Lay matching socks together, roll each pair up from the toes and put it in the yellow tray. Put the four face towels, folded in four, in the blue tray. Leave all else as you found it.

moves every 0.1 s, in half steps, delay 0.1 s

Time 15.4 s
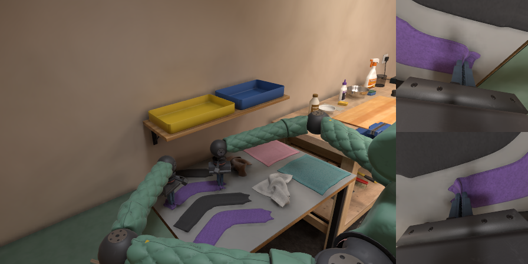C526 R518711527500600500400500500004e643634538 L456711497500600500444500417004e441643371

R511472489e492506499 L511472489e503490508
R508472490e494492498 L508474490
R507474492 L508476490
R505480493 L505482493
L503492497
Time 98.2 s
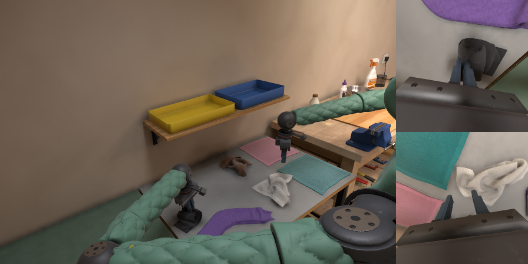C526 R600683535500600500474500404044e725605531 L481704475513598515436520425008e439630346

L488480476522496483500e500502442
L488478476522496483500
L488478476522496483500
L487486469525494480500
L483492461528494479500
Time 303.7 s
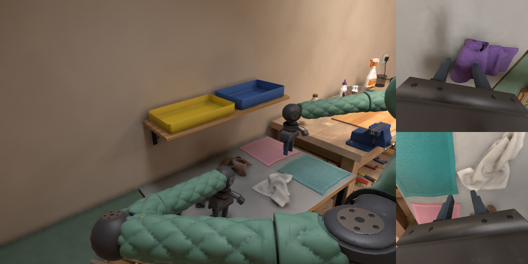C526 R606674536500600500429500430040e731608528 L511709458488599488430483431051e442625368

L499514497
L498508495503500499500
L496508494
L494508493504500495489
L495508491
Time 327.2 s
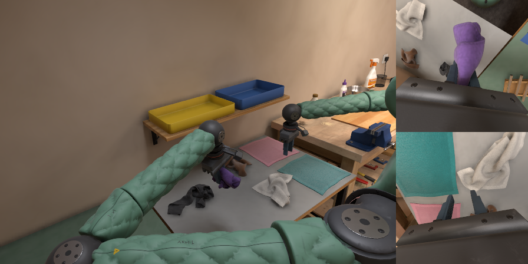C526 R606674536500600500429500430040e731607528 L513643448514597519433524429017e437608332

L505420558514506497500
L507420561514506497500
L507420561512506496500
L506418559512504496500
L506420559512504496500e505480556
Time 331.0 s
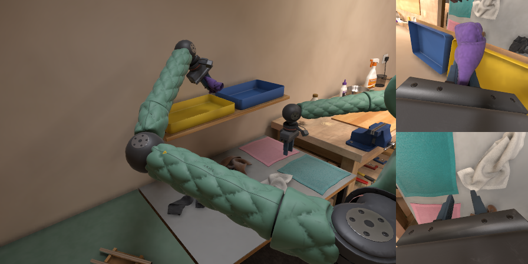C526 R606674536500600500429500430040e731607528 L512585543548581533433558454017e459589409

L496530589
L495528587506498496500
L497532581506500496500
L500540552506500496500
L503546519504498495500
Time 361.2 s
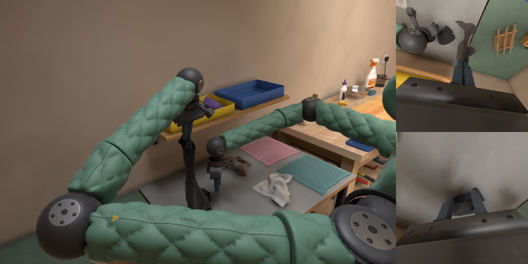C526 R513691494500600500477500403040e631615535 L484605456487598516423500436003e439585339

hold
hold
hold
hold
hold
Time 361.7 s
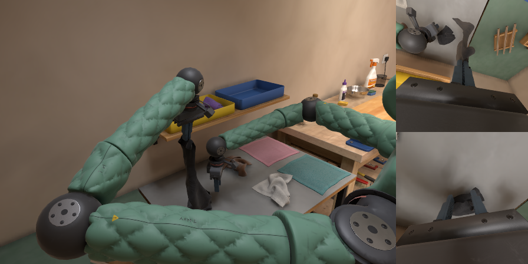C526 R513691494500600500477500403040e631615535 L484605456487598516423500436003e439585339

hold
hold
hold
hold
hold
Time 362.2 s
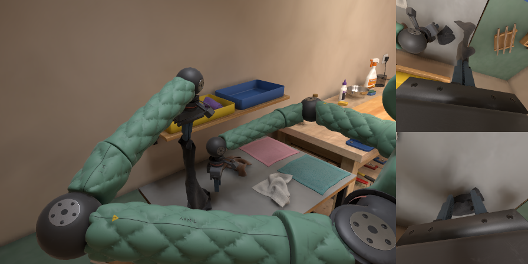C526 R513691494500600500477500403040e631615535 L484605456487598516423500436003e439585339

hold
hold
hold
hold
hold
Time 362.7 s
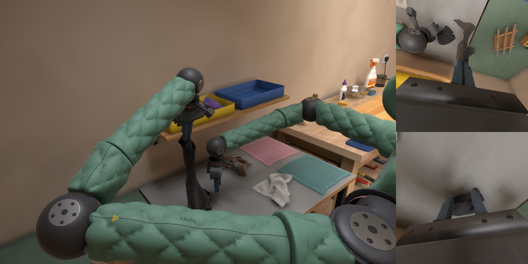C526 R513691494500600500477500403040e631615535 L484605456487598516423500436003e439585339

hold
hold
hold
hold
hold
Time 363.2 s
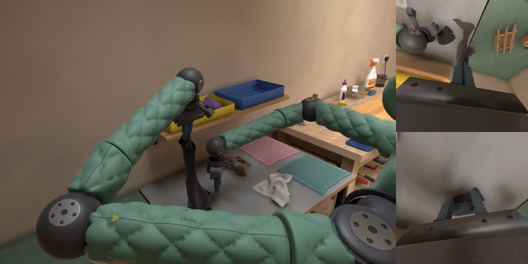C526 R513691494500600500477500403040e631615535 L484605456487598516423500436003e439585339

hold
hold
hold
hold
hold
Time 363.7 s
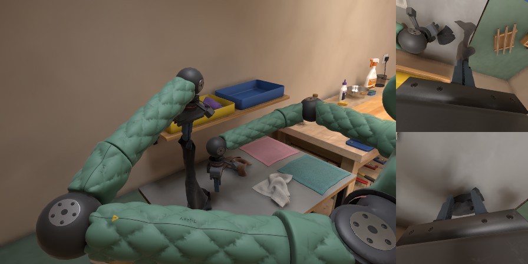C526 R513691494500600500477500403040e631615535 L484605456487598516423500436003e439585339

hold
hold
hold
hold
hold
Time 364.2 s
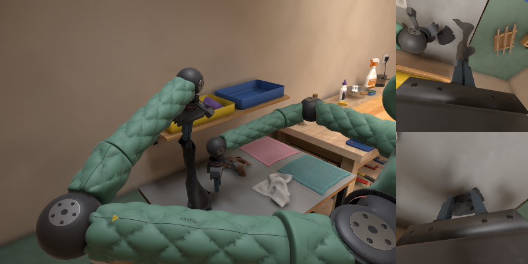C526 R513691494500600500477500403040e631615535 L484605456487598516423500436003e439585339

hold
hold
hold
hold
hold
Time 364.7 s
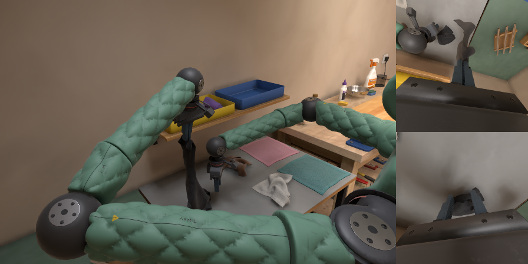C526 R513691494500600500477500403040e631615535 L484605456487598516423500436003e439585339

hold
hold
R483508493500490500496 L512498486499516502500
R465520486500482500493 L522500472496532505500
R454526479500478500500 L527502466496540505500
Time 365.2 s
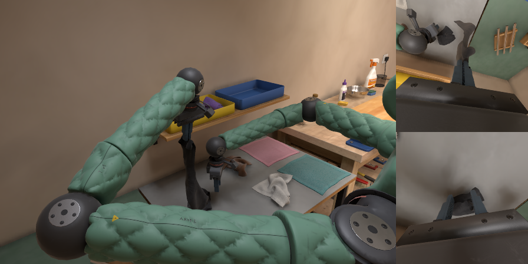C526 R511691494500600500479500402040e629616534 L485605455487598517421500439003e439586338

R454524481501478503496 L526502467496540505500
R456524482499478502500 L528500468496540505500
R459524483500478500500 L527500470495538507500e500504485
R469524487500482500500e457520478 L528500475495538507500
R481526492502488501500e468518483 L524496479495536507500
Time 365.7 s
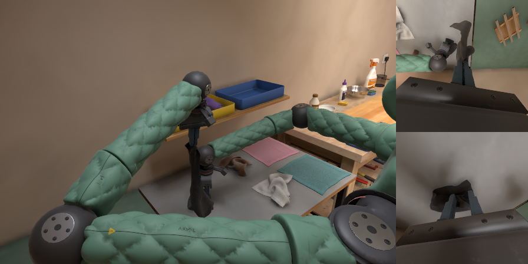C526 R499699489500600500499500400029e617621529 L491606447488598518405494471003e439587332

R489524495501490503500e479520487 L522494483496534505500
R491528496499492502500e477524487 L521496485495534507500
R493526497500494500500 L517500490495534507500
R499524497 L514502493496532505500
R503520499 L511500494496530505500
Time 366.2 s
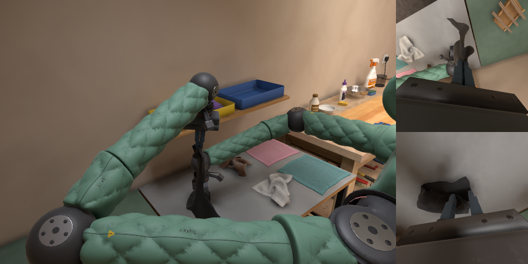C526 R495706488500600500508500400029e613624527 L496606443488598518401487503003e439587331

R502520501 L513500494496530505500
R502520501 L512500496496530505500
R503520499500500500494 L512500496497532507500
R503512499 L510500497497532507500
R503506497500500500490 L510500497495534507500
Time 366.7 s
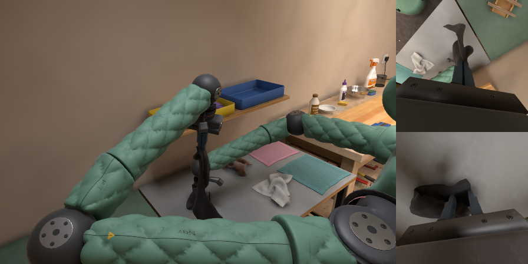C526 R494712488500600500509500400028e612628526 L498607441488598517406483530003e439588331

L507500499495534507500
R505506498498500499495 L509500499495534507500
L509498499496536505500e499504502
R505506498498500499496 L509498499496536505500
L510498497497534507500
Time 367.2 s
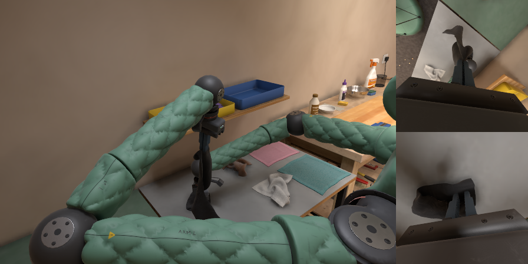C526 R494712488500600500509500400014e612628526 L499608441489598517422480559003e439589332

R503506497500500500497 L510498497497534507500
L509498499495534507500
R503506497498500499495 L509498499495534507500
L509498499495534507500
R505506498 L507498499496534505500
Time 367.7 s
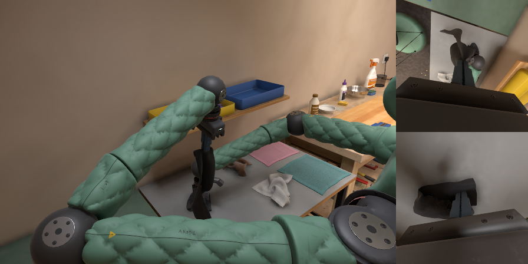C526 R494712488499600501508501400001e612628526 L501608441488598517445479581003e439589333

L507498499496530505500
L504498500498524506500
L504498500498514504500
hold
hold
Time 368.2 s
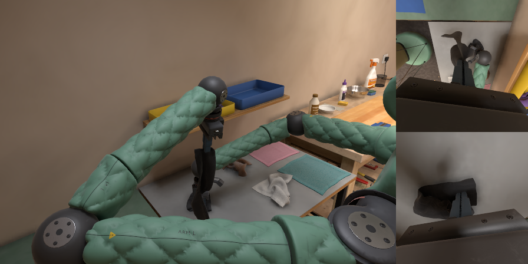C526 R494712488499600500508500400001e612628526 L501609441488598517467480592003e438590334

hold
hold
hold
hold
hold
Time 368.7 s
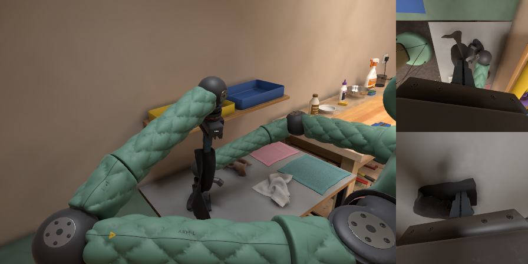C526 R494712488499600500508500400001e612628526 L501609441488598517467480592003e438590334

hold
hold
hold
hold
hold
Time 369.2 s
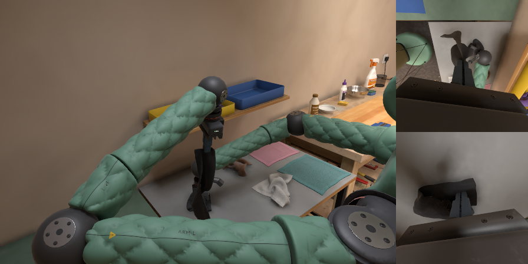C526 R494712488499600500508500400001e612628526 L501609441488598517467480592003e438590334

hold
hold
hold
hold
hold
hold
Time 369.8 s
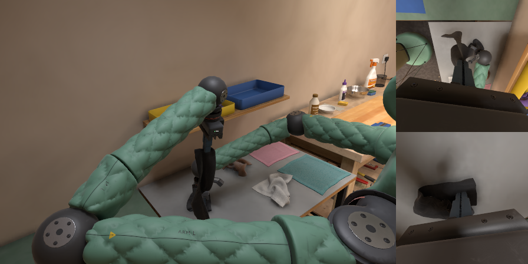C526 R494712488499600500508500400001e612628526 L501609441488598517467480592003e438590334

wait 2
R503492497
R503478497
R503468497
R504464500e490482498
R504474500e491488496 Le500502500
R503486499
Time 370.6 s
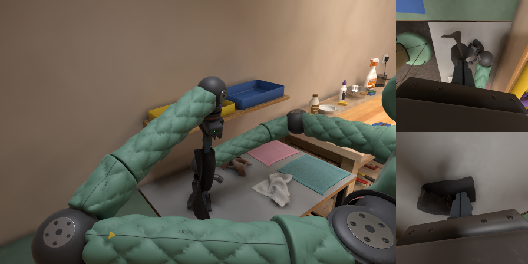C526 R495707488500600500508500400001e613625527 L501609441488598517467480592003e439590334

hold
hold
hold
hold
R504498500
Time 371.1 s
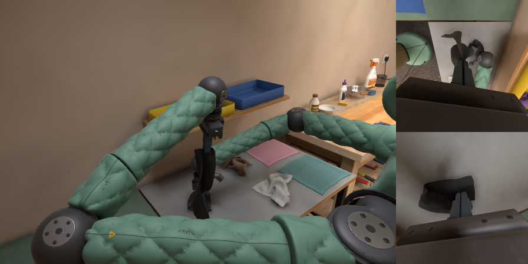C526 R495706488500600500508500400001e613624527 L501609441488598517467480592003e439590334

hold
hold
hold
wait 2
R508498497500500500510
R512500492500500500519
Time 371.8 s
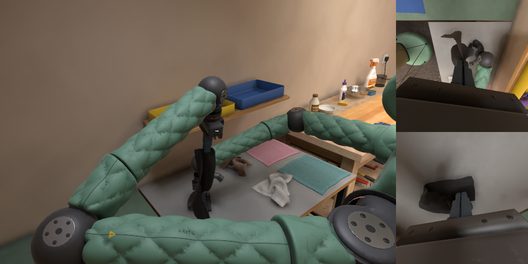C526 R495706488500600500508500400001e613624527 L501609441488598517467480592003e439590334

R515502491
R514502493500500500512
R514502493
R514504493
R511512494
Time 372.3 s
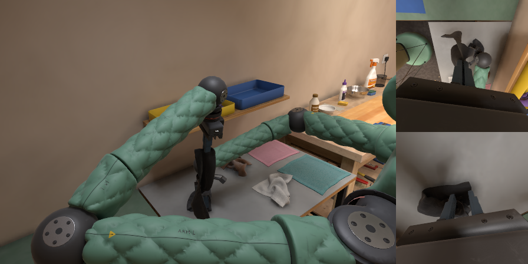C526 R498707486500600500508500400030e614625528 L501609441488598517467480592003e439590334

R505520498
R503526499
R503524499
R503516499
hold
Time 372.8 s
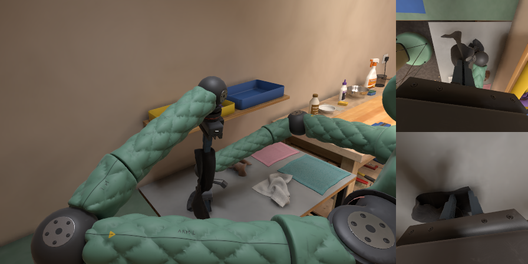C526 R498713486500600500508500400030e615628527 L501609441488598517467480592003e439590334

R503502499500500500495
hold
hold
hold
R504502502500500500495
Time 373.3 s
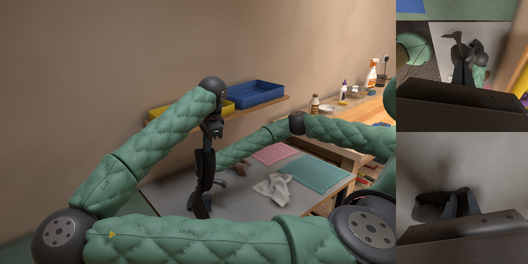C526 R498713485500600500508500400025e615628527 L501609441488598517467480592003e439590334

hold
hold
R503502499502500501494
hold
hold
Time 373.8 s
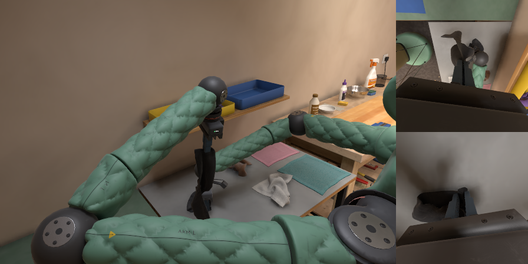C526 R498713486500600500508500400015e615628527 L501609441488598517467480592003e439590334

hold
R503502499500500500496
hold
R504502502500500500497
hold
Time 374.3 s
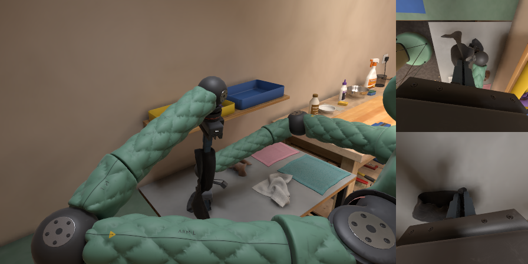C526 R498713486500600500508500400006e614628527 L501609441488598517467480592003e439590334

R503502499500500500497
R503502499
hold
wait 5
R511472500500504500500
R516442502500508500500e508472507
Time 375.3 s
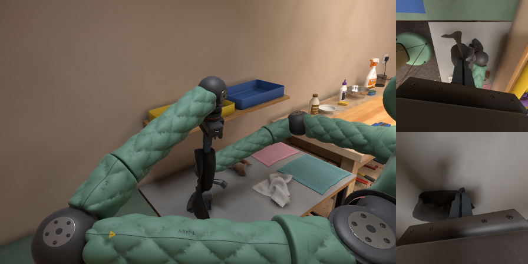C526 R498713486500600500508500400003e614628527 L501609441488598517467480592003e439590334

R518422503499510502500e509460510
R519420501500510500500
R520414504500510500500
R519410508499512502500
R521408511499514502500e520460510
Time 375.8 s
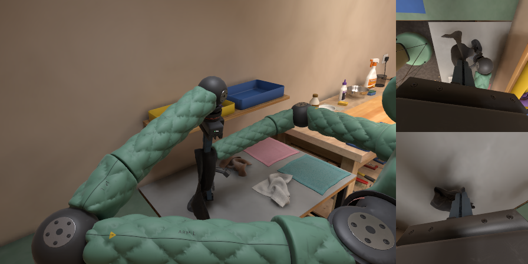C526 R502695486499600500500500400003e619618530 L501609441488598517467480592003e439590334

R520406510501514503500e518454509
R519406512501514503500e519458508 Le498504499
R520408510499512502500e519466508 L503496499
R519404512498512504500e519460506 Le498502504
R521412511501514503500
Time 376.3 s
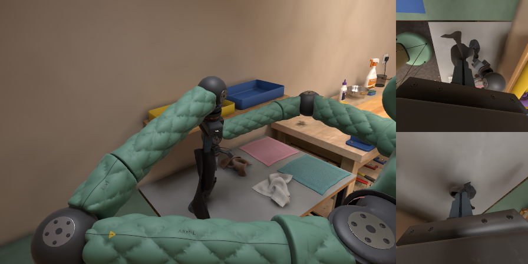C526 R507671489497600501488500401003e627606534 L501608441488598517467480592003e439589333

R521414511501514503500
R519404512501514503500
R528414516501514503500e524460503 L507498503
R536420519505512504500e533458505 L511498505
R540422523505512504500 L514496508
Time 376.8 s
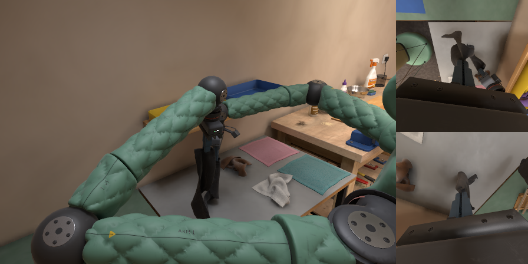C526 R512649493494600502475501403003e634594535 L501609441488598517467480592003e439590334

R540422523505514504500 L514496508
R540424523507514505500 L511498509
R539424522507514505500 L510498508
R539422522505514504500e535460499 L510496506
R540422523506514502500e533462498 L512496507
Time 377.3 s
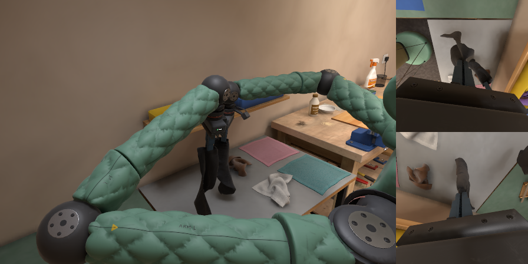C526 R522629499490599508464504407003e646583536 L504609443488598517467480592003e439589337

R540422523507514503500e531468498 L512496507
R540422523507514505500e531472498 L512498507
R540422523507514505500e532468496 L512496507
R542430524505514504500e534472496 L515496510
R555452529503514503500e547490502 L533500526
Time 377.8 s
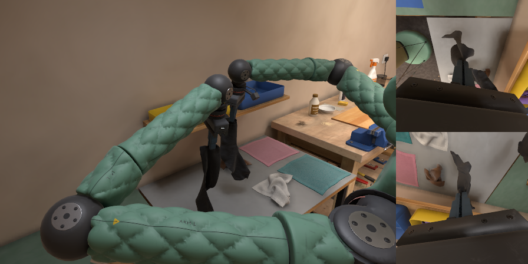C526 R532609505488598515452508413003e658572536 L506609445488598517467480592003e439588341

R569478537499516502500e562506506 L553502541
R578492542497516503500e571514507 L563502552
R579494541497516503500 L565500552
R577492538498516504500 L563500547
R576492535499516502500 L562502545e517490580
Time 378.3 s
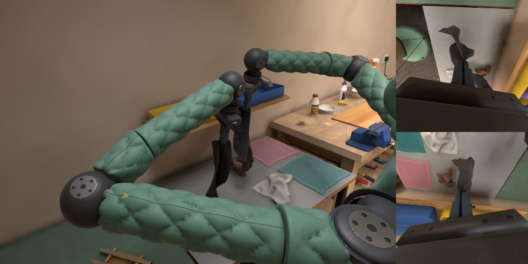C526 R549602515488598517440506420003e676571536 L518609456488598517467480592003e441585359

R576490535499518502500 L561502546
R576492537497518501500e571516496 L561502546
R577494540497516503500e572516493 L560502548
R577494540498516504500 L561502551
R577492538499516502500 L562502549
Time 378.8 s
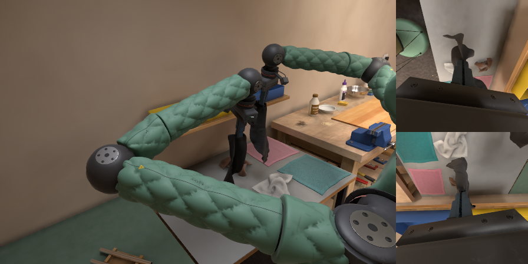C526 R569601525488598517428503430003e697575535 L534611469488598517467480592003e447581380

R576490537497516501500 L560502548
R572492536497516501500 L557502545e535496573
R567492532499516502500 L554502542e534494566
R543494517499510502500 L533498524
hold
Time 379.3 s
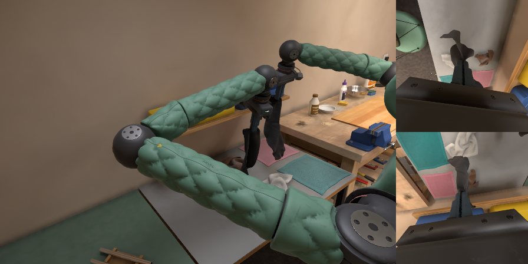C526 R589600536488598517419500441003e717580531 L550612482488598517467480592003e457578399

L498498495503502499500
hold
hold
hold
L503496499
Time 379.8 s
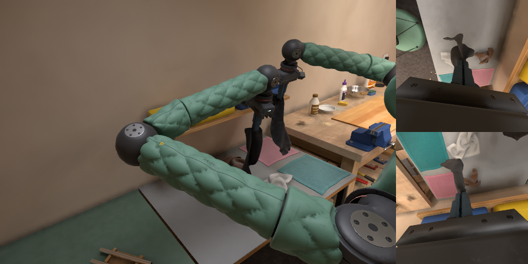C526 R590600536488598517418500443003e718580530 L551612483489598518467479592003e457578401

hold
L497498497
L496498494500500500500
L498498495
hold
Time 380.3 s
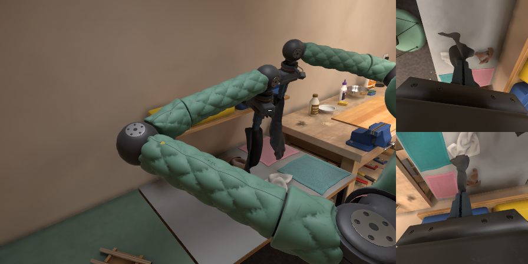C526 R591600537488598517418500443003e719580530 L551612483488598518467479592003e457578401

hold
hold
hold
hold
hold
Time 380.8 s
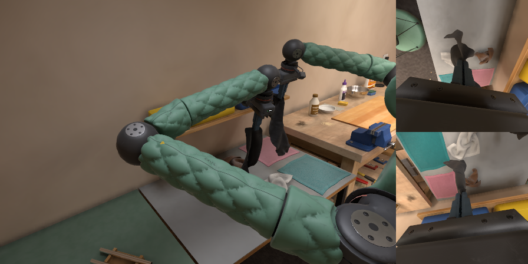C526 R591600537488598517418500443003e719580530 L551612483488598518467479592003e457578401

hold
hold
hold
hold
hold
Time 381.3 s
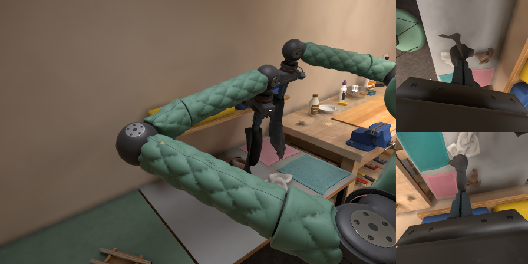C526 R591600537488598517418500443003e719580530 L551612483488598518467479592003e457578401

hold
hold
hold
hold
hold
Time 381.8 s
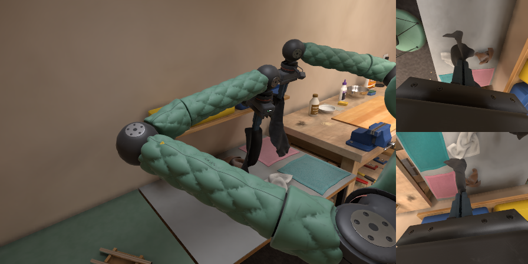C526 R591600537488598517418500443003e719580530 L551612483488598518467479592003e457578401

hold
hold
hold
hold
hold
